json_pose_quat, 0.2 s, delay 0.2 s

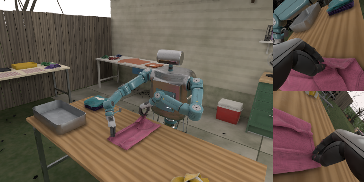R 694 -87 839, 4 6 -100, 62 78 7, 0, tips 16 42 123, 21 55 125, 4 55 124. L 396 -36 908, -15 -13 -98, -64 77 -1, 0, tips 17 -41 123, 22 -56 125, 5 -56 124. Base. Camera 1425 732 1576, -72 -60 -34, -65 76 2
{"right": {"position": [0.694, -0.087, 0.839], "rotation": [0.009, 0.327, 0.944, 0.033], "gripper": 0.000, "thumb": [0.016, 0.042, 0.123], "index": [0.021, 0.055, 0.125], "middle": [0.004, 0.055, 0.124]}, "left": {"position": [0.396, -0.036, 0.908], "rotation": [0.095, 0.338, -0.936, 0.038], "gripper": 0.000, "thumb": [0.017, -0.041, 0.123], "index": [0.022, -0.056, 0.125], "middle": [0.005, -0.056, 0.124]}, "base": [0.000, 0.000, 0.000]}

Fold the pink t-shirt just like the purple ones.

{"right": {"position": [0.695, -0.076, 0.834], "rotation": [0.014, 0.334, 0.942, 0.040], "thumb": [0.017, 0.050, 0.120], "index": [0.020, 0.047, 0.122]}, "left": {"position": [0.396, 0.000, 0.878], "rotation": [0.117, 0.306, -0.944, 0.039], "thumb": [0.016, -0.049, 0.120], "index": [0.021, -0.050, 0.122], "middle": [0.005, -0.054, 0.123]}}
